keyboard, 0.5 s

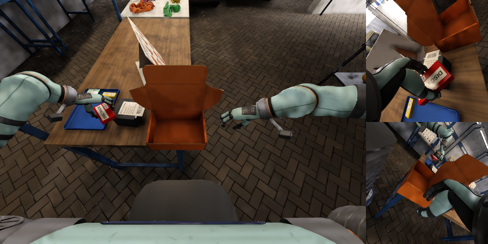R 175 399 225, -13 99 3, -96 -14 25, 29, tips 13 18 104, 18 60 105, 4 60 105. L -322 407 296, -1 100 1, -77 -1 -64, 51, tips 13 -6 105, 18 -69 105, 3 -70 105. Base. Head 0 50. Camera 1336, 0 86 52, 100 0 0

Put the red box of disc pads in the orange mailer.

L> d107 f2 s48 e13 x15
